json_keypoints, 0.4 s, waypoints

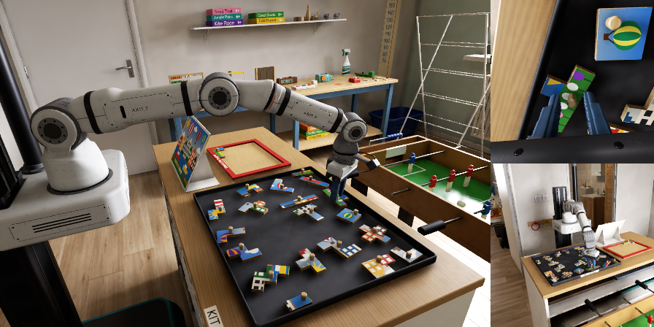R 773 -186 31, -5 10 -99, -89 -45 0, 28. Base. Camera 235 -861 536, 30 85 -42, 93 -36 -5
{"arm": {"points": [778.3, -197.4, 150.6, 794.1, -175.1, 31.3, 751.1, -196.9, 31.3]}, "base": [0.0, 0.0, 0.000]}

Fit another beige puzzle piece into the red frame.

{"arm": {"points": [778.3, -196.8, 150.8, 781.5, -181.3, 31.4, 763.5, -190.6, 31.4]}}
